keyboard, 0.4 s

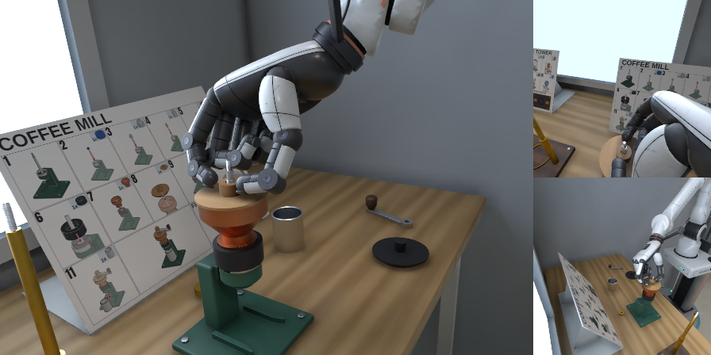R -61 183 452, -33 84 -44, -81 -1 59, 16, tips 24 40 155, 24 93 157, 9 62 103, -14 57 88, -30 55 80. Base. Camera 1168, -3 35 94, 100 8 0

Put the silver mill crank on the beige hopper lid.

> d1 r2 w2 z3 thumb 0 -3 0 index -1 3 0 ring 0 0 3 little 0 1 2
